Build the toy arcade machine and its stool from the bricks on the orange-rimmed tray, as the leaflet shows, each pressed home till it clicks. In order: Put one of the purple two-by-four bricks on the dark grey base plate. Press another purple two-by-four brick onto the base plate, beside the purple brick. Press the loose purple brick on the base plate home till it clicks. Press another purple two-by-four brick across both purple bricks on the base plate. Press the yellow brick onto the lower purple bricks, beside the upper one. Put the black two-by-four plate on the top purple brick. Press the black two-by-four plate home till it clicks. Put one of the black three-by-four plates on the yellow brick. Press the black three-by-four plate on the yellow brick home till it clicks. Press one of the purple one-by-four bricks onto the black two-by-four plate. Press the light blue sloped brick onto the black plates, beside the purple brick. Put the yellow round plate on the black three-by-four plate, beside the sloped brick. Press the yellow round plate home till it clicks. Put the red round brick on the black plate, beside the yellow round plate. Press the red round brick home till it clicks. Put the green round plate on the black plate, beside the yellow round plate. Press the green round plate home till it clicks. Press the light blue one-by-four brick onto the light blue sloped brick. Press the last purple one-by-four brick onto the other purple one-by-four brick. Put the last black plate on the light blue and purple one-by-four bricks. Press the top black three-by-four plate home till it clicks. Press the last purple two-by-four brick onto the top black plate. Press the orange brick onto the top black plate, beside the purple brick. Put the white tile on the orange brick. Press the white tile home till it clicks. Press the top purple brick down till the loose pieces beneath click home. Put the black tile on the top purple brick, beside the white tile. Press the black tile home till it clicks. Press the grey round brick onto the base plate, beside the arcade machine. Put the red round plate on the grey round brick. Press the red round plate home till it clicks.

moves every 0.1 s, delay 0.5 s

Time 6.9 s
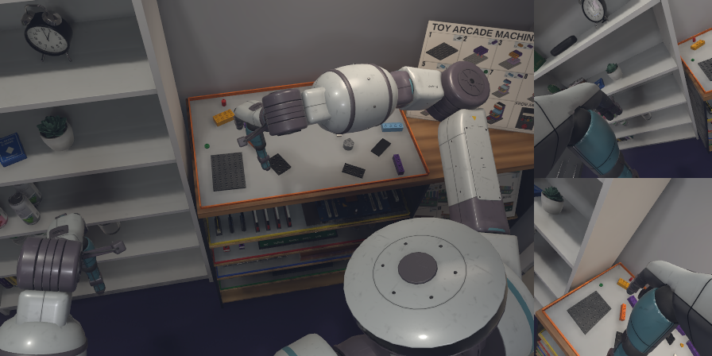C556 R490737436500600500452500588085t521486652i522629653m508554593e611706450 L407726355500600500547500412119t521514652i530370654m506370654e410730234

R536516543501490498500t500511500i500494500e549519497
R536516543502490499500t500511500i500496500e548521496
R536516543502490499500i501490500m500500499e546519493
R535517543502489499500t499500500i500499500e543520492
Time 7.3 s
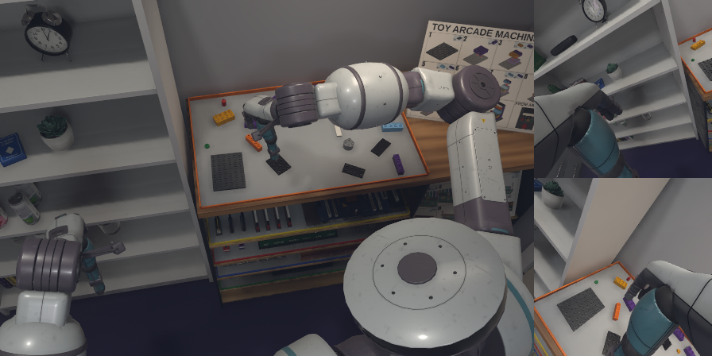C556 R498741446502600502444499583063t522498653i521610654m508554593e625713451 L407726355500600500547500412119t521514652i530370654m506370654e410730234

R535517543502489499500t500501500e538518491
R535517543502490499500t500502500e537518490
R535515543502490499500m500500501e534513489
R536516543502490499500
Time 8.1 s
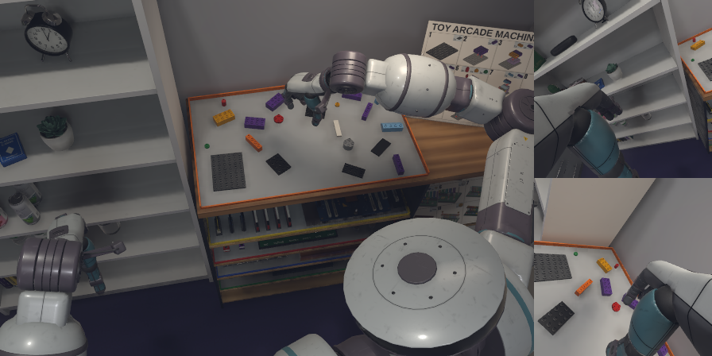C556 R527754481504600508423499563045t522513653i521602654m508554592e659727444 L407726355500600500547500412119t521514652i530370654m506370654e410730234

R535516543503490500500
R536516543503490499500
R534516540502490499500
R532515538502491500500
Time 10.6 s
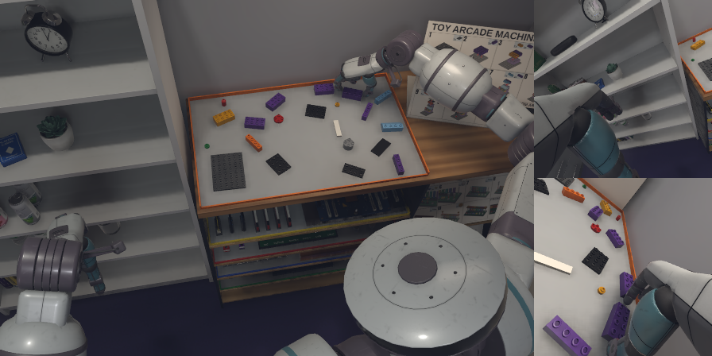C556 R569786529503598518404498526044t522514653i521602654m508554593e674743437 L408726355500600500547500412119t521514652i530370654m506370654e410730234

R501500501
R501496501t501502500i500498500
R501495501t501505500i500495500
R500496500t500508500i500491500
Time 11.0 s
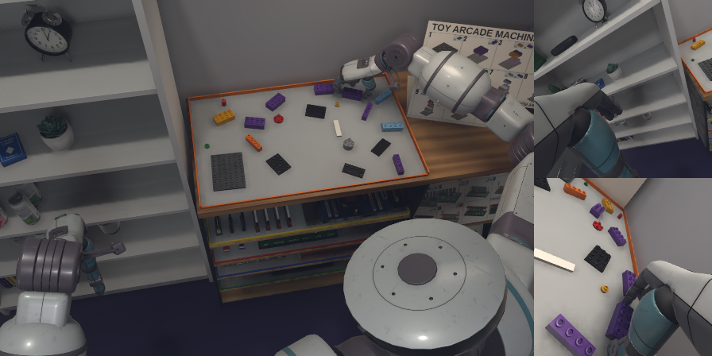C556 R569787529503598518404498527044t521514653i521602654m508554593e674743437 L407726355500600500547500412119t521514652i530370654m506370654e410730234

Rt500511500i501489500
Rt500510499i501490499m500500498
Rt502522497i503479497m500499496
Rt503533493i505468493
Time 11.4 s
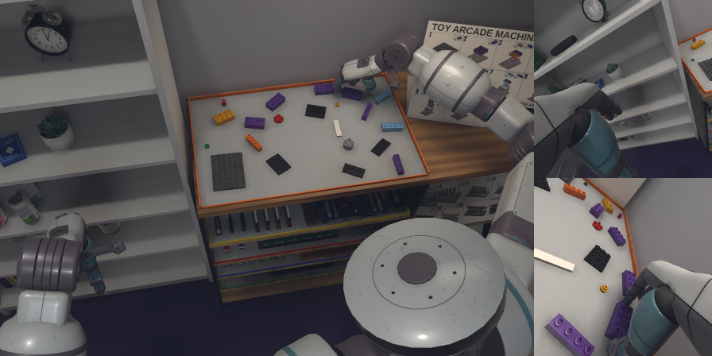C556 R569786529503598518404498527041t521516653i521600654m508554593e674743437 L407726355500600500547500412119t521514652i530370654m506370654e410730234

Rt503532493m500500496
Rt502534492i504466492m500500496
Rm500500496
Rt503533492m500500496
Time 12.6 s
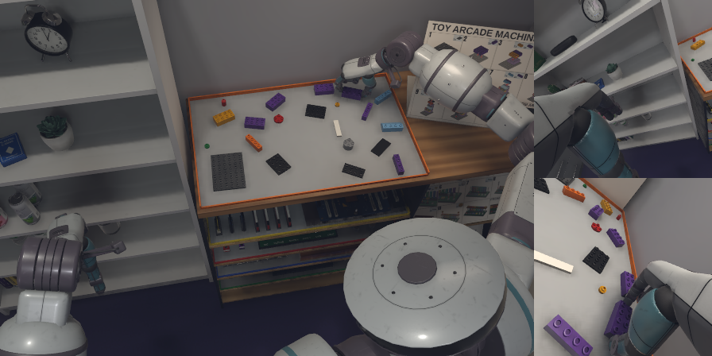C556 R569784529502598518404498526035t521520653i521597654m508554582e674742437 L407726355500600500547500412119t521514652i530370654m506370654e410730234

R453498466500516500500
R453498466500516500500
R453499466500516500500e471495513
R453499466500516500500e467494514
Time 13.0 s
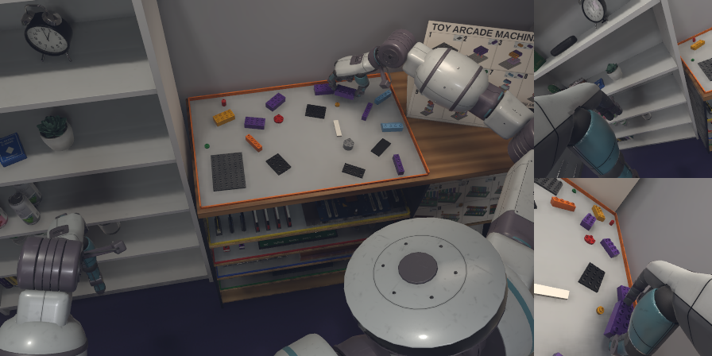C556 R558778521505598518408497539035t522520653i521597654m508555579e672739438 L408725355500600500547500412119t521514652i530370654m506370654e410730234

R454498466500516500500e463492514
R454500465500516500500
R453498466501516500500
R453500466500517500500e446495514
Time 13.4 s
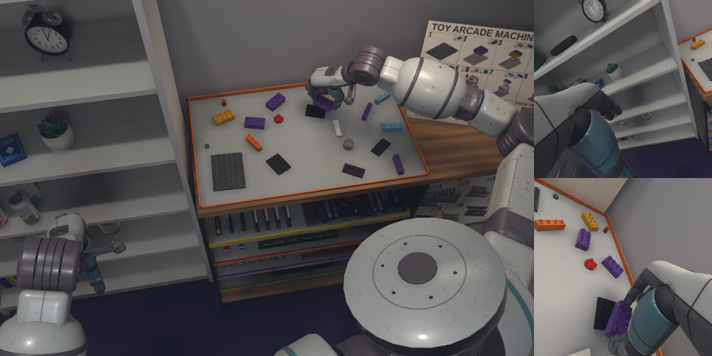C556 R539778507509598516419498559036t522520653i521597654m508556578e662737443 L408726355500600500547500412119t521514652i530370654m506370654e410730234

R453499466500516500500e445492511
R454498466500516500500e442493509
R453497466501516500500e438493506
R454500465500516499500e436496504
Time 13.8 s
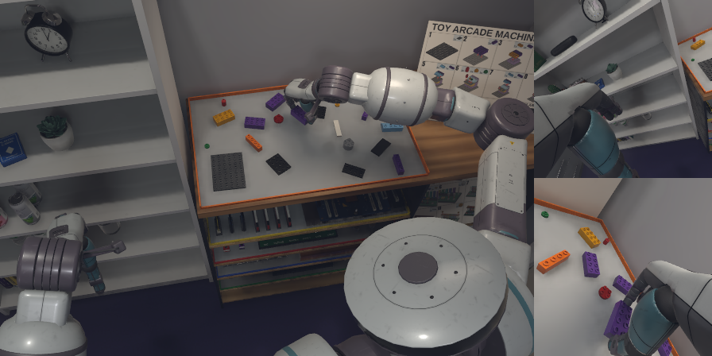C556 R521777494512598514434497575036t522520653i521597654m508556578e646735449 L408726355500600500547500412119t521514652i530370654m506370654e410730234

R453498466500516499500e434495500
R455501467500516499500e434495496
R457500469501515500500
R463502473501513500500
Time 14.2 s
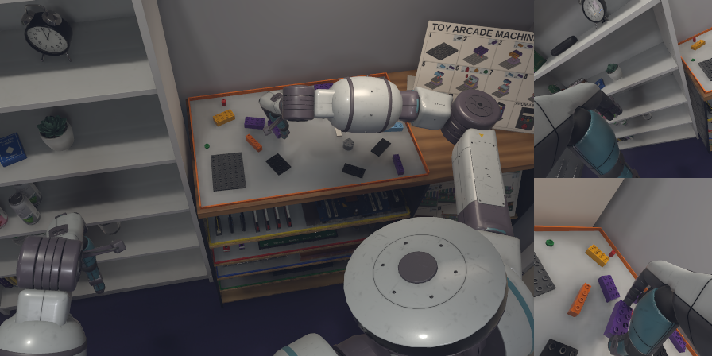C556 R502777481514598510453497588036t522520653i521597654m508556578e623733454 L408726355500600500547500412119t521514652i530370654m506370654e410730234

R470505477500510500500e455497491
R478507484500507499500e468490492
R486507490500505500500e480487494
R493505494500503500500e488491496
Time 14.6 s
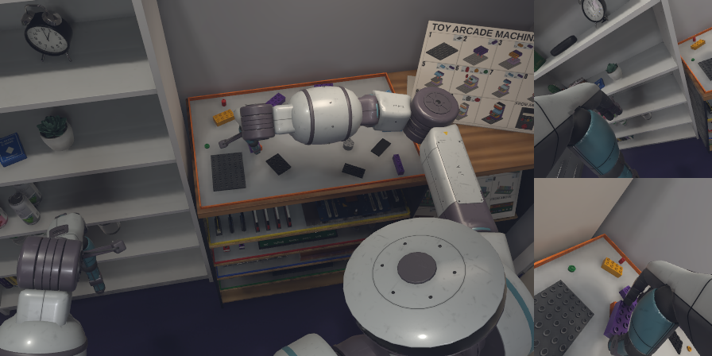C556 R484776468516598507474497597036t522520653i521597654m508556578e597731453 L407725355500600500547500412119t521514652i530370654m506370654e410729234

hold
R499501499
hold
hold
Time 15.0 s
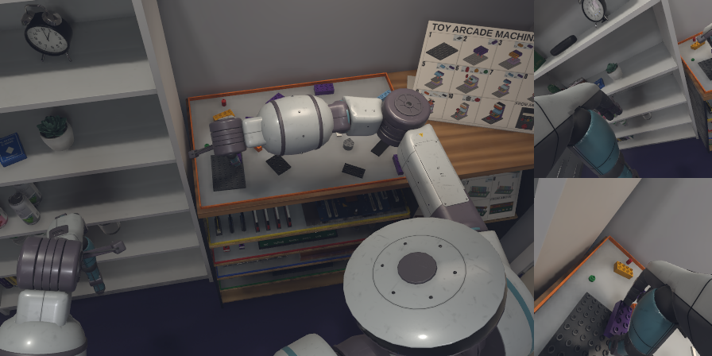C556 R474779461517598505485497599036t522520653i521597654m508556578e583729450 L407726355500600500547500412119t521514652i530370654m506370654e410730234

R499503501
R499506501500499500500
R499508501
R499507501
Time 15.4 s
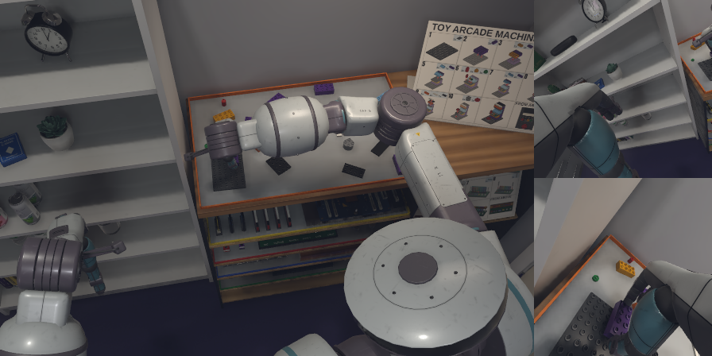C556 R473780460517598505486497599036t522520653i521597654m508556578e582728450 L408726355500600500547500412119t521514652i530370654m506370654e410730234

R499505501
R499504501
R499503500
hold
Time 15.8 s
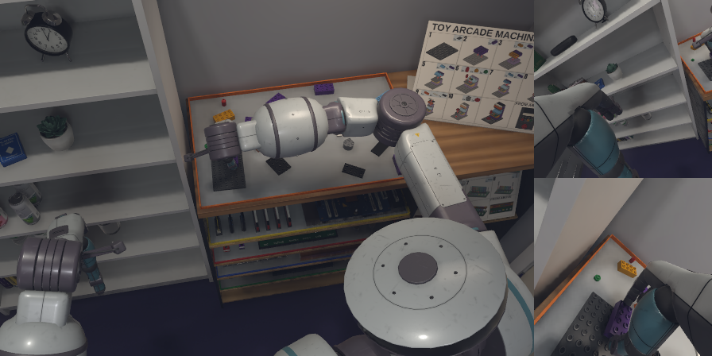C556 R473782460517598505486497599036t522520653i521597654m508556578e582729450 L407726355500600500547500412119t521514652i530370654m506370654e410730234

R500502500
hold
R500502501
Rt501533492
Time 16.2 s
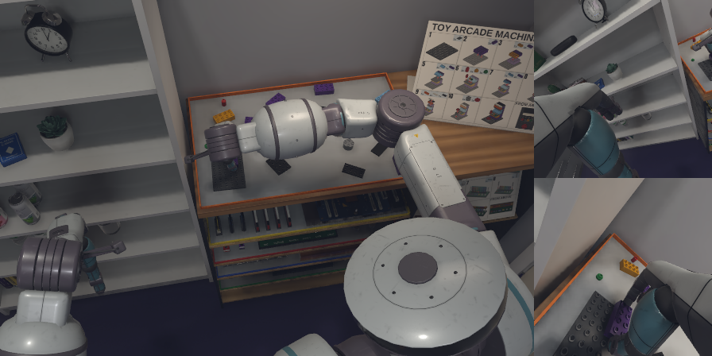C556 R472784461517598505486497599036t522520653i521597654m508556578e582730450 L407726355500600500547500412119t521514652i530370654m506370654e410730234

hold
R499501500
R499501499
hold
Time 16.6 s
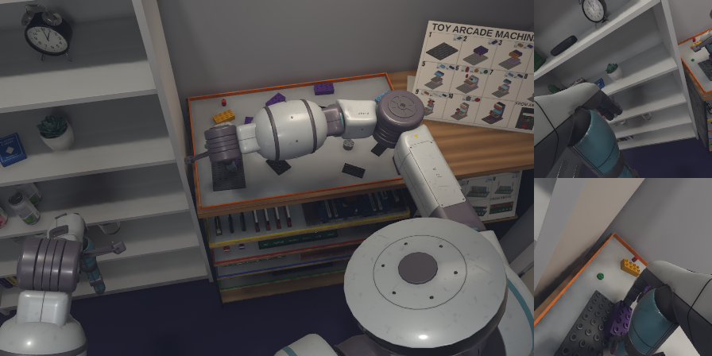C556 R472784461517598505485497599036t522520653i521597654m508556578e582730450 L408726355500600500547500412119t521514652i530370654m506370654e410730234

R501501499
hold
R502502500
hold
R501502501
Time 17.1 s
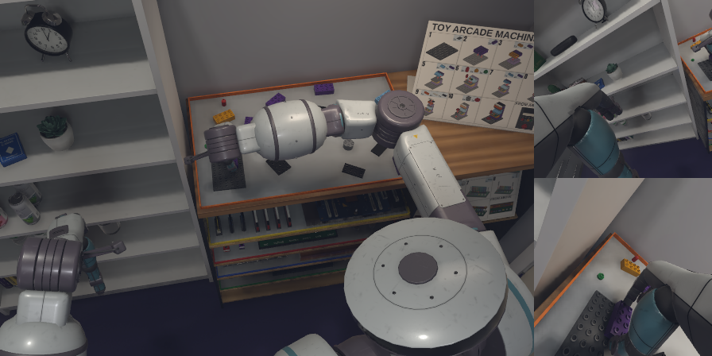C556 R472784461517598505486497599036t521520653i521597654m508556578e581730450 L408726355500600500547500412119t521514652i530370654m506370654e410730234

R500502502
R500502501
R500503500
R500506500
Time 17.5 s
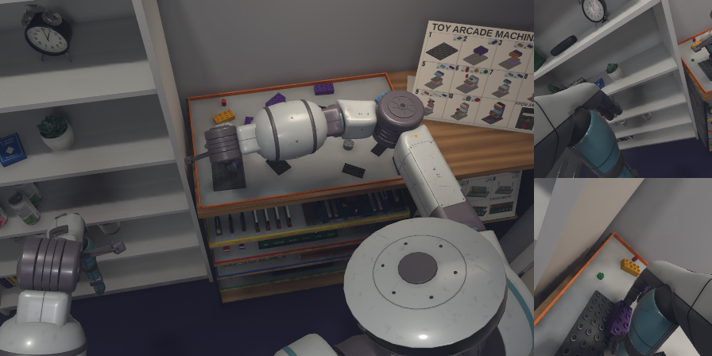C556 R472784460517598505486497599036t521520653i521597654m508556578e582731450 L407726355500600500547500412119t521514652i530370654m506370654e410730234

R500509500
R500513500
R500516500t503533493
R500519501
R501520501e502506501
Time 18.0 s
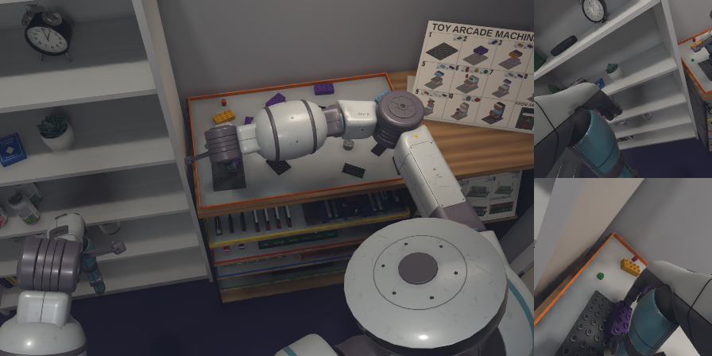C556 R472784461517598505486497599036t521520653i521597654m508556578e582731450 L408726355500600500547500412119t521514652i530370654m506370654e410730234

R501521501
R501520501
R501516501
R501510501
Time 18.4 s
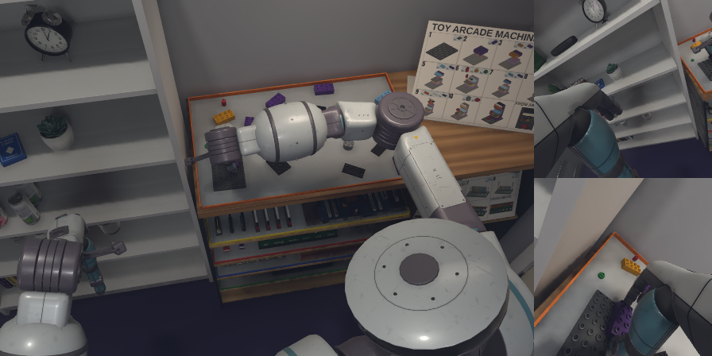C556 R472785460516599505486497599036t520520653i521597654m508556578e581732450 L408725354500600500547500412119t521514652i530370654m506370654e410730234

R501505501
R501501500
R501500500501499500500
hold
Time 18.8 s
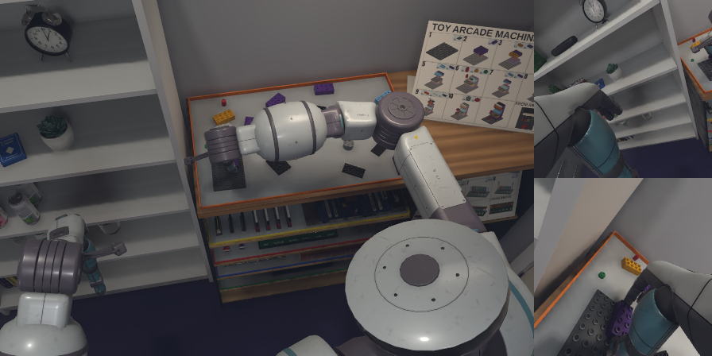C556 R472785460517599504487498599036t520521653i521598654m508556578e581731450 L408725354500600500547500412119t521514652i530370654m506370654e410730234

hold
R500501500t502525496i504474496
Rt500509499i501491499
Rt500499500i500501500
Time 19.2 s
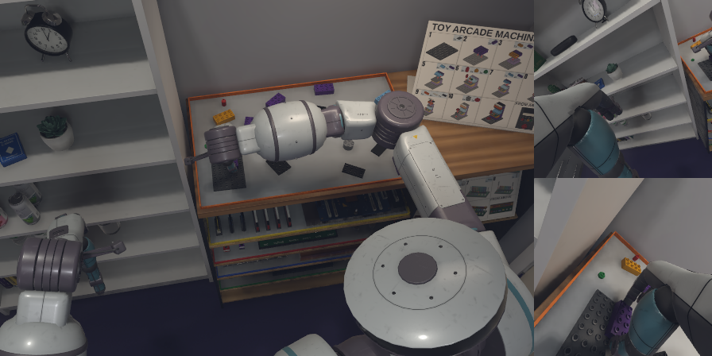C556 R472785460517598505486497599036t521520653i521597654m508556578e582731450 L407726355500600500547500412119t521514652i530370654m506370654e410730234

hold
Rt500499500
Ri501500500
Rt500498500i500502500
Rt500493500i500506500m500499504
Rt500493500i500506500m500498508
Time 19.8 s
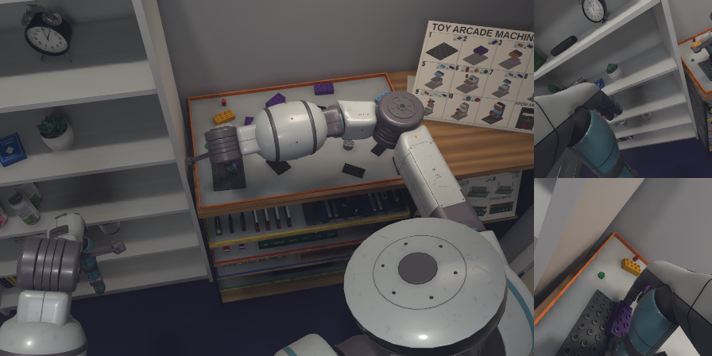C556 R472785460517598505485497599039t521518653i521600654m508556578e582731450 L407726355500600500547500412119t521514652i530370654m506370654e410730234

Rt500496500i500503500m500498509
R500498500i500499500m500499509
R500491500t501501500m500500506
R501483503500501500500m500501504
R507479514500506501500m500501502e507489501
R515482527500511502500t500502500i500498500e511490502
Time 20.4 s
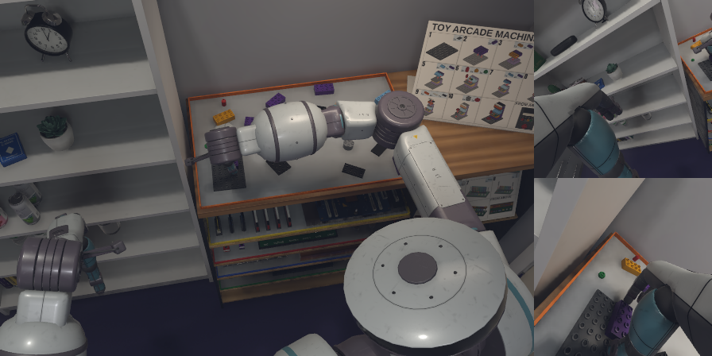C556 R472785460517598506485497599047t521512653i521605654m508554584e582731450 L407726355500600500547500412119t521514652i530370654m506370654e410730234

R522487539500516503500t500504500i501496500e515491503
R525491545500518504500t500501500i500499500m500500501e516483502
R526494547500520504500e516485502
R526493547501520504500e514491502
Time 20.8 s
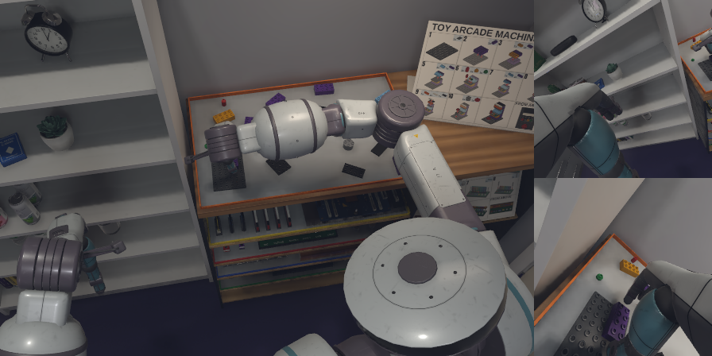C556 R473781461517598505486497599046t521512653i521604654m508554592e582729450 L407726355500600500547500412119t521514652i530370654m506370654e410730234

R526496546501520504500e512502503
R525494546502519504500e509500502
R526496546502519503500
R526495546502519503500
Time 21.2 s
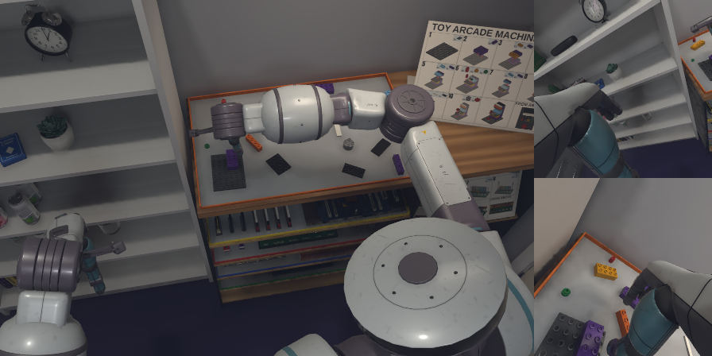C556 R481776477513599502509497600043t522515653i521601655m508554593e589723451 L408726355500600500547500412119t521514652i530370654m506370654e410730234

R525497543502518503500
R523496540503517503500e502499500
R519497534503515502500
R515496528502512502500
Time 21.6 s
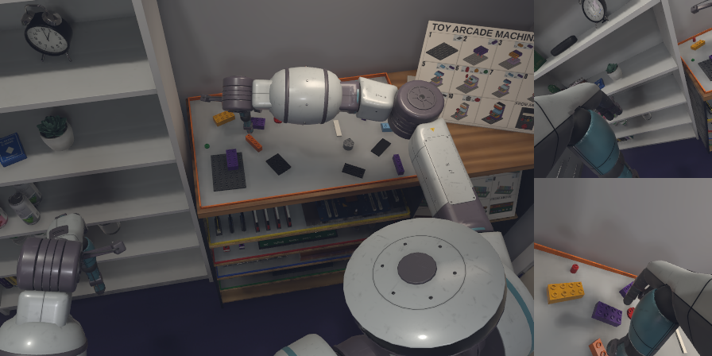C556 R492774495507600500536497593044t522514653i521602655m508554593e593723452 L407726355500600500547500412119t521514652i530370654m506370654e410730234

R510499519502508501500
R507499513502506501500
R504500506501503500500
hold
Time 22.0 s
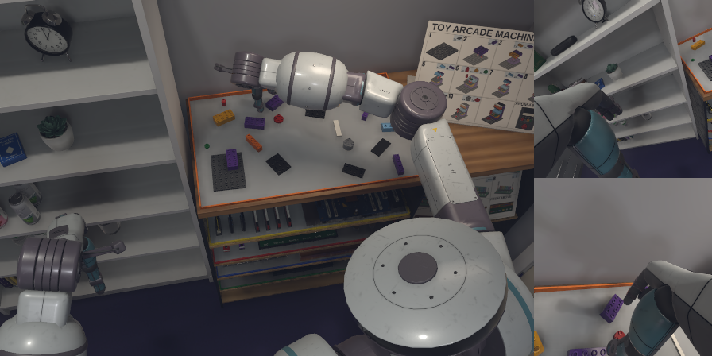C556 R502772512503600501558498581044t522514653i521602654m508554593e594724452 L407726355500600500547500412119t521514652i530370654m506370654e410730234

R500500500
hold
hold
R499509500
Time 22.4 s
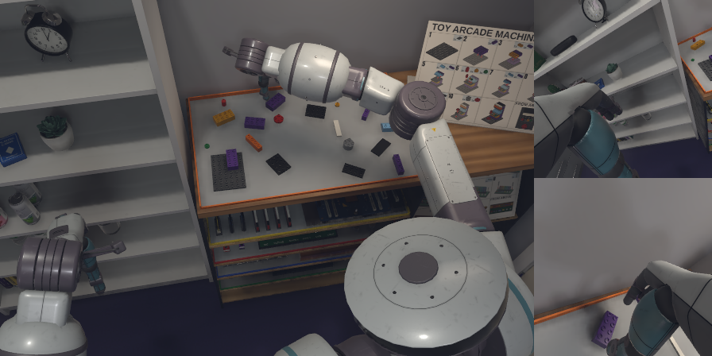C556 R506771519501600502567498574044t522514653i521602654m508554593e593725452 L407726355500600500547500412119t521514652i530370654m506370654e410730234

R499518501
R499526501
R499525501e501510501
R499523500
R500518500
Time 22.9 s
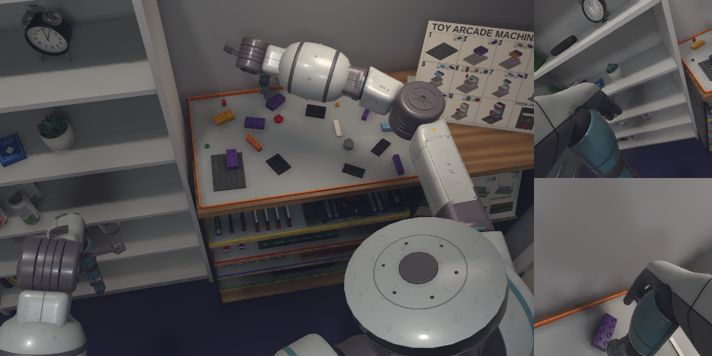C556 R506771520502600502567497574044t522514653i521602654m508554593e593725452 L407726355500600500547500412119t521514652i530370654m506370654e410730234

R500512500
R500508500
R500504500
hold
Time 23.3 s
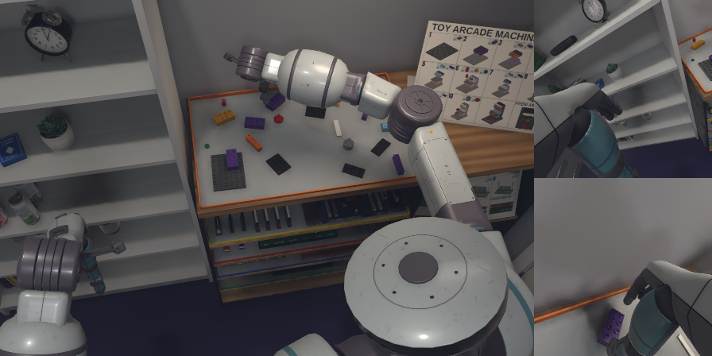C556 R506781520502600502567497574044t522514653i521602654m508554593e592730452 L407726355500600500547500412119t521514652i530370654m506370654e410730234

hold
Rt500504500i500496500
Rt500507500i500493500
Rt500510500i501490500
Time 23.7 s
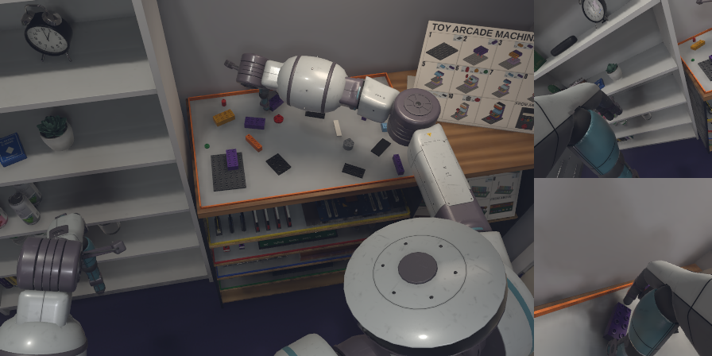C556 R506786520502600502567497574044t522514653i521602654m508554593e593732453 L407726355500600500547500412119t521514652i530370654m506370654e410730234

Rt500504500i501496500
Rt501516498i502484498m500500497
Rt502528495i504472495m500499496
Rt502532493i504468493
Rt503534493i505466492m500500496
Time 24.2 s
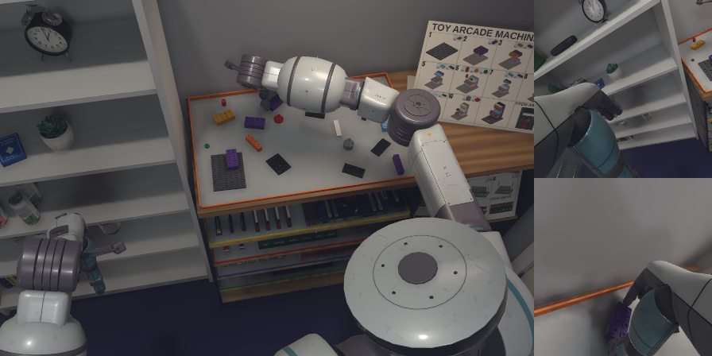C556 R506786520502600502567497574039t522517653i521598655m508554593e593732453 L407726355500600500547500412119t521514652i530370654m506370654e410730234

Rm500500496
Rm500500496
Rm500500496
R500499500
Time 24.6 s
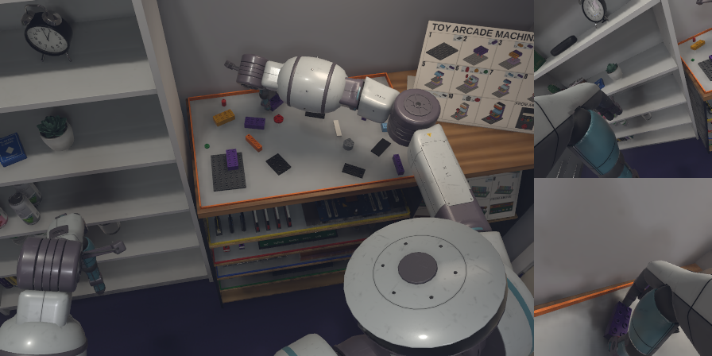C556 R506786520502600502567497574036t521519653i522597655m508554590e593732453 L407726355500600500547500412119t521514652i530370654m506370654e410730234

R500492500m500500496
R498484497500499500500
R491481486500494500500m500501497
R482484472500489500500e503490500
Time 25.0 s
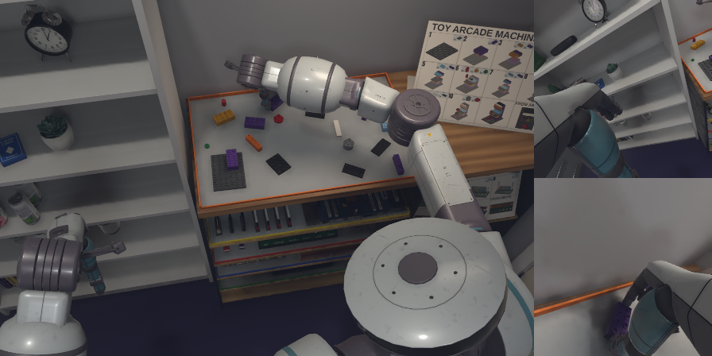C556 R506786520502600502567497574035t521520653i522597655m508554585e593732453 L407726355500600500547500412119t521514652i530370654m506370654e410730234

R475489461500484500500e504490500
R471493455500482500500m500501498e501493500
R469495453500481500500e501494499
R468497452499480500500e496497499
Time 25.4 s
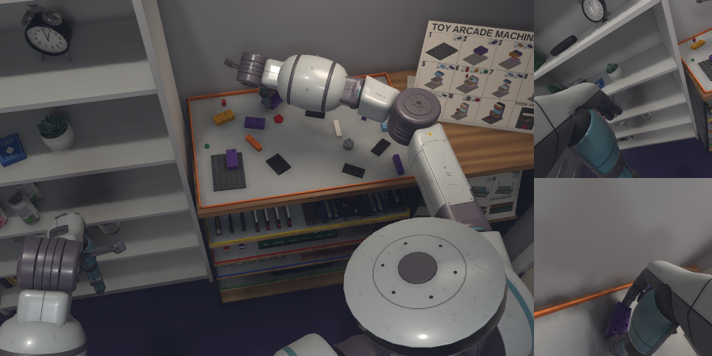C556 R505782519501600502566497575035t521520653i522597655m509554581e593730452 L407726355500600500547500412119t521514652i530370654m506370654e410730234

R468496452499480500500e495495498
R469498452499480500500e493499499
R469497452499480501500e491496498
R470499452499481500500
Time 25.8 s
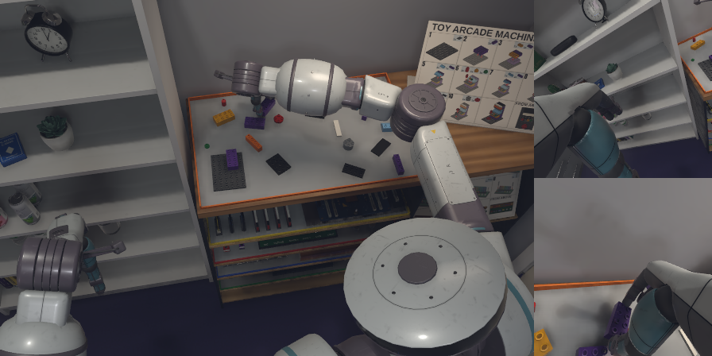C556 R495778504501600503548496588036t521520653i522597655m508556579e594727452 L407726355500600500547500412119t521514652i530370654m506370654e410730234

R470495455500482501500
R473499458499483500500t505534492
R477498465499485500500e489497497
R482498472499488500500
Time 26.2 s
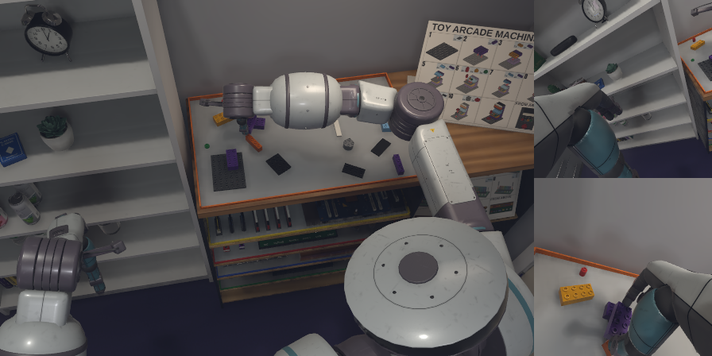C556 R482776484501600504522496597036t521520653i522597655m508556578e591726452 L407726355500600500547500412119t521514652i530370654m506370654e410730234

R487499480500492501500
R491499486499495501500
R496500494499497501500
R499500498
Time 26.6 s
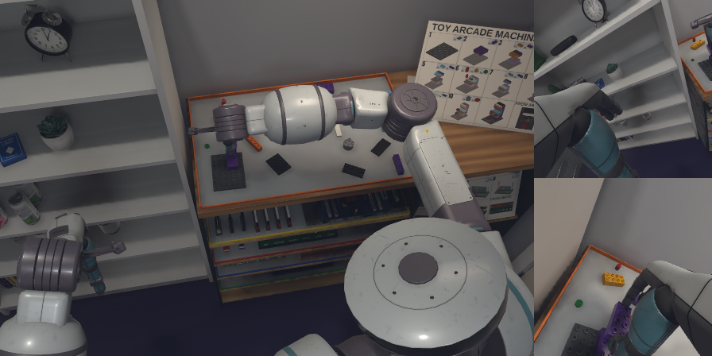C556 R470775467500600504498496600036t522520653i522597655m508556578e586725451 L407726355500600500547500412119t521514652i530370654m506370654e410730234

hold
R500500500
hold
R500503500t502533492i504466492
